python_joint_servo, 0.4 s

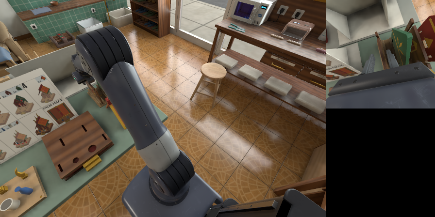R joints 3 43 72 2 31 -3, 707 -26 158, 57 -1 -82, -2 -100 0, 36. Torso joints 466. Base. Camera -5 101 684, 43 -43 -79, -70 -71 0
arm.servo_j([0.046, 0.747, 1.250, 0.032, 0.535, -0.047])
arm.gripper.move(0.036)
torso.move(0.466)
base.move(0.000, 0.000, 0.000)

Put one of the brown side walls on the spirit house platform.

arm.servo_j([0.050, 0.787, 1.310, 0.050, 0.437, -0.072])
arm.gripper.move(0.018)
